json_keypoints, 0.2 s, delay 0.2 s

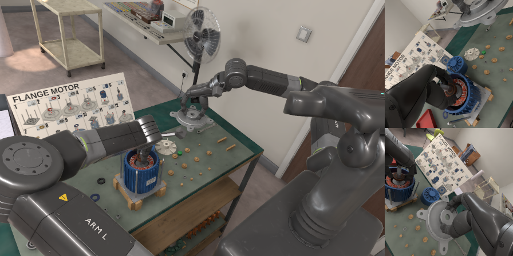R 500 -219 1131, 0 0 -100, 91 42 0, 37, tips 16 21 124, 23 72 125, 7 74 126, -10 43 56, -22 42 51. L 481 -1 1047, 0 0 -100, -90 43 0, 29, tips 15 -23 124, 24 -67 125, 6 -68 125, -10 -40 65, -22 -39 58. Base. Camera -4 337 1664, 52 -59 -62, -64 -75 17
{"right": {"points": [500.5, -219.4, 1251.0, 474.5, -231.1, 1131.0, 526.0, -207.1, 1131.0], "thumb": [15.7, 21.1, 124.3], "index": [23.3, 72.4, 125.2], "middle": [6.5, 73.5, 125.9], "ring": [-10.3, 42.8, 55.7], "little": [-22.1, 42.2, 50.9]}, "left": {"points": [481.0, -0.6, 1167.0, 459.2, 9.4, 1046.9, 503.3, -11.3, 1047.1], "thumb": [15.4, -23.5, 124.0], "index": [23.8, -66.7, 125.0], "middle": [5.9, -67.8, 125.0], "ring": [-9.9, -40.2, 64.7], "little": [-21.6, -39.2, 58.0]}, "base": [0.0, 0.0, 0.000]}

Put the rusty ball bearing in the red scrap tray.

{"right": {"points": [500.2, -219.1, 1252.1, 480.9, -227.9, 1132.1, 519.2, -210.1, 1132.1], "thumb": [16.5, 41.0, 119.4], "index": [22.7, 63.0, 123.2], "middle": [6.3, 64.0, 123.4], "ring": [-10.5, 43.1, 55.4], "little": [-21.7, 42.2, 50.9]}, "left": {"points": [480.9, -1.0, 1186.4, 465.7, 5.8, 1066.4, 496.3, -8.3, 1066.4], "thumb": [16.1, -35.1, 121.5], "index": [22.9, -61.5, 123.6], "middle": [5.9, -62.9, 123.0], "ring": [-9.9, -40.2, 60.6], "little": [-20.4, -39.9, 54.2]}, "base": [0.0, 0.1, 0.000]}
